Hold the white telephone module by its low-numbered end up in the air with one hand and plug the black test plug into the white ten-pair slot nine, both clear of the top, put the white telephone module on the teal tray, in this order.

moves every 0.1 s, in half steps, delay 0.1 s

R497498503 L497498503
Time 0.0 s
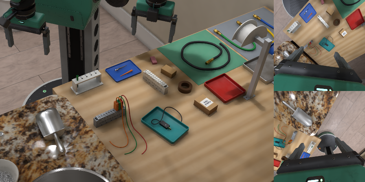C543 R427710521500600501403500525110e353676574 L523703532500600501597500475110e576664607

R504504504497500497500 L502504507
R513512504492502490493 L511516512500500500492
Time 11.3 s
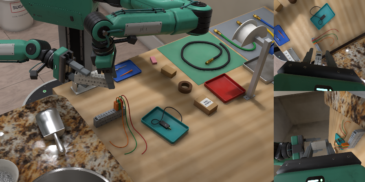C543 R474732511582508444491600501040e344753575 L499735511524597496490498401044e566696564

L619532497479548470500e570538574
L616544500478552464500e566548579
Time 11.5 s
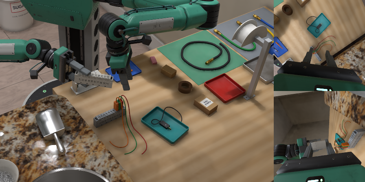C543 R474732511582508444491600501040e344753575 L512738511530594485474493404044e574700573

L608556500481550461497
L596570501482548457500
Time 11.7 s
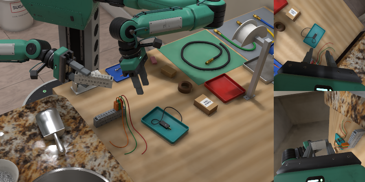C543 R474732511582508444491600501040e344753575 L524743510538588472455491411043e581706581

L572578500485542460500
L544582499488534465500
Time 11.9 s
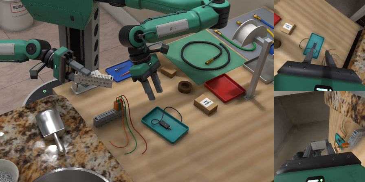C543 R474732511582508444491600501040e344753575 L534751510545580460440494420041e585711589

L520570499493522475500
L504550501
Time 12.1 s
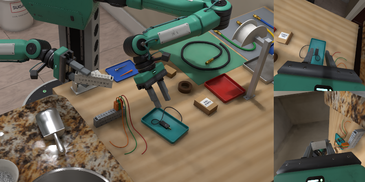C543 R474732511582508444491600501040e344753575 L537758510548574453432497426041e586713591

L499526501
L497510503499500499500
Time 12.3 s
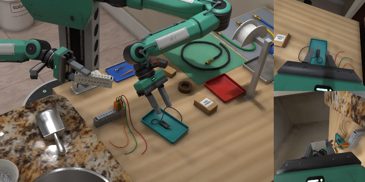C543 R474732511582508444491600501040e344753575 L538765510550571450429500429041e586714591

hold
hold
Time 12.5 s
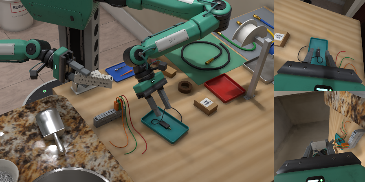C543 R474732511582508444491600501040e344753575 L538765510550571450429500429041e586714591

hold
L500512500500498500500
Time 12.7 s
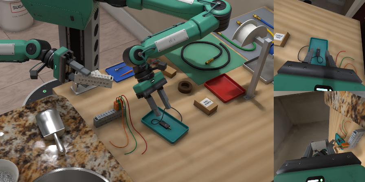C543 R474732511582508444491600501040e344753575 L538765510550571450429500429041e586714591

L503530500500496500490
L503546500
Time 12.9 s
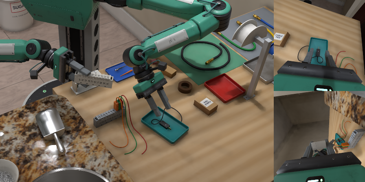C543 R474732511582508444491600501040e344753575 L538767510550571451430500429041e586715590

L500550500500498500500
L499542501
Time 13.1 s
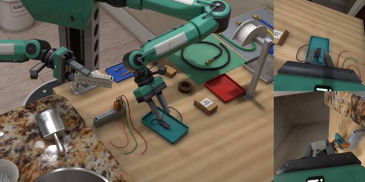C543 R474732511582508444491600501040e344753575 L539773509551571451431500428031e585715589

L497526503
L499510504
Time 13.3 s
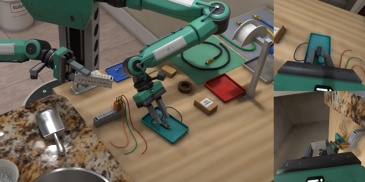C543 R474732511582508444491600501040e344753575 L539777509551571452431501428031e585716588

hold
hold
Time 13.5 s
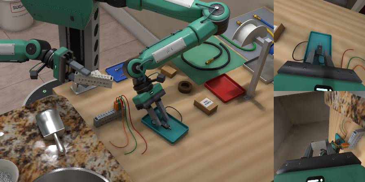C543 R474732511582508444491600501040e344753575 L538778509551571451431500428031e585716588

hold
L499500501
L499502501
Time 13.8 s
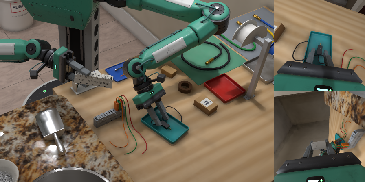C543 R474732511582508444491600501040e344753575 L539778509551571451431500428031e585716588

L499504501
L499504501500500500497
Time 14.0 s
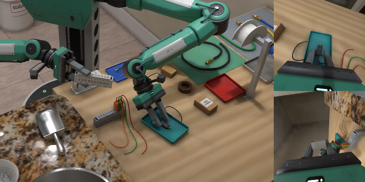C543 R474732511582508444491600501040e344753575 L539779509551571451431500428031e585716588

L497504503500500500509
L499498501
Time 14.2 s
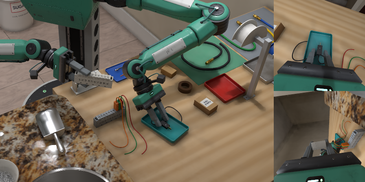C543 R474732511582508444491600501040e344753575 L539779509551571451431500428029e584716587

hold
hold
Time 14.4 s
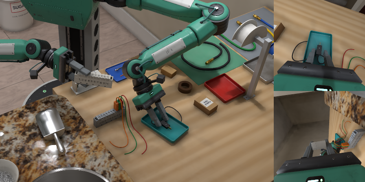C543 R474732511582508444491600501040e344753575 L538779509551571451431500428030e584716587

hold
hold
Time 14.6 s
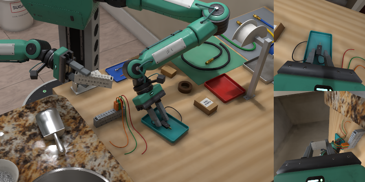C543 R474732511582508444491600501040e344753575 L538779509551571452431500428030e584716587

hold
L499496504
L499496504499500501490
L499496501499500501490
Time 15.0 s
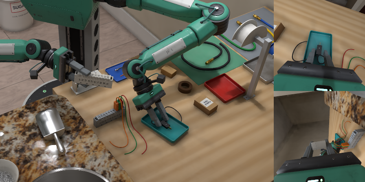C543 R474732511582508444491600501040e344753575 L538779509551571452431500428030e585716588

L499496501500500500490
L499498501
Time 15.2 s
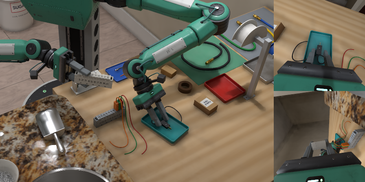C543 R474732511582508444491600501040e344753575 L538779509551571451431500428030e585716588

L499498501499500499471
hold
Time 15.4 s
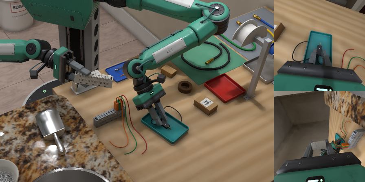C543 R474732511582508444491600501040e344753575 L539779509551571451431500428018e585716588

L499498501500500500500
hold
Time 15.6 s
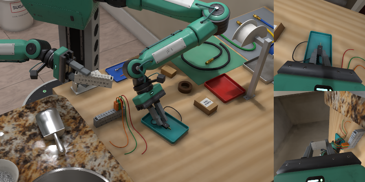C543 R474732511582508444491600501040e344753575 L538779509551571451431500428017e585716588

hold
L499486504
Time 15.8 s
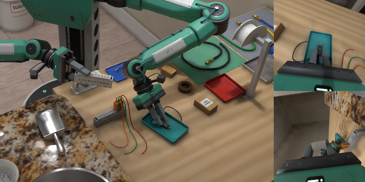C543 R474732511582508444491600501040e344753575 L538779509551571451431500428017e585716588

L499470504
L499444501500500503500
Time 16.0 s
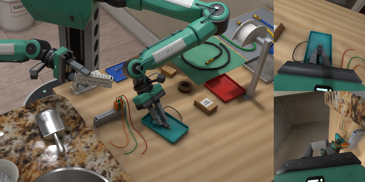C543 R474732511582508444491600501040e344753575 L538778509551571451431500428017e585716588

L497424503500498508500
L493408505506494532500
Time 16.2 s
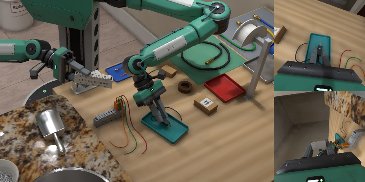C543 R474732511582508444491600501040e344753575 L538773509550571451431500428017e585715589

L488402508513488557500
L479398508517484571500
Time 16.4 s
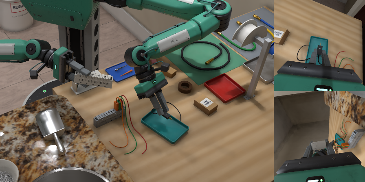C543 R474732511582508444491600501040e344753575 L538761510540580455434491425017e588715595

L472398510519482574500
L461398511524482575500
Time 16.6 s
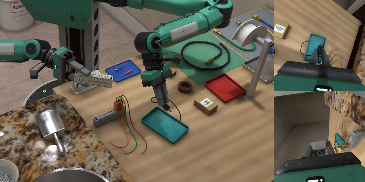C543 R474732511582508444491600501040e344753575 L535750511520591463443480420017e589714598

L450400514527482575500
L436404515529480572500
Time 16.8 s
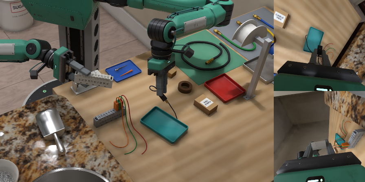C543 R474732511582508444491600501040e344753575 L532742511502595470452474416017e589714598

L424408518533480570500
L409418520538482569500
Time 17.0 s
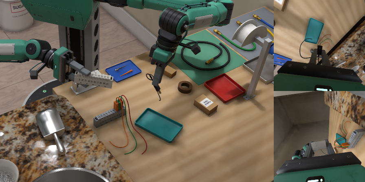C543 R474732511582508444491600501040e344753575 L526732512479595479466472410017e588712596

L398430521539484567500e487484475
L390440517542486564500e489486477
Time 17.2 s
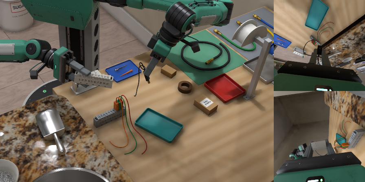C543 R474732511582508444491600501040e344753575 L514722515451587492481480404017e586710592

L392446513540488560500e487486475
L406468496529492540500
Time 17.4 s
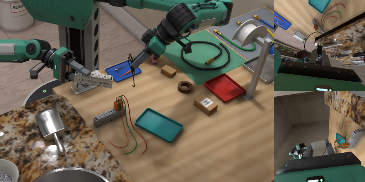C543 R474732511582508444491600501040e344753575 L503715516433574501490492401017e585709589

L428488481514496518500
L453504477503498506500
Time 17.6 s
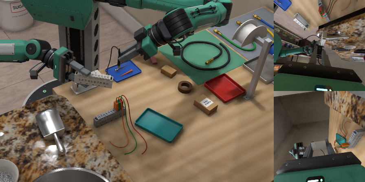C543 R474732511582508444491600501040e344753575 L496713516425566505492498400017e584708588

L476510481
hold
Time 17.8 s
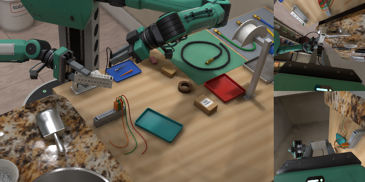C543 R474732511582508444491600501040e344753575 L490714512423564505493500400017e582706583

L497502500
hold
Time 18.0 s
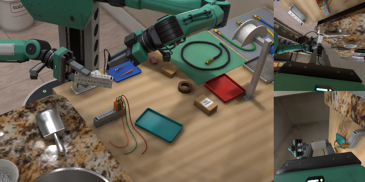C543 R474732511582508444491600501040e344753575 L490714512423564505493500400017e582706583

hold
hold
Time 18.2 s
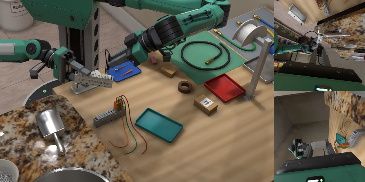C543 R474732511582508444491600501040e344753575 L490714512423564505493500400017e582706583

hold
L495504506501502501500
